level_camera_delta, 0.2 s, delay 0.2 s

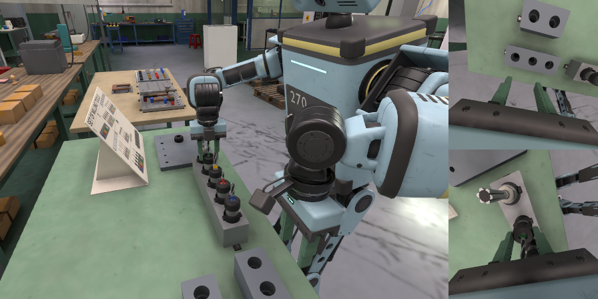R -50 438 755, 0 100 0, 98 0 17, 40. L 122 355 309, 0 100 0, -31 0 95, 46. Base. Camera 1413, 0 48 88, 100 -1 0

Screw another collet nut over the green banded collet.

R501501501500607500490 L500500500500500500500 B500500500
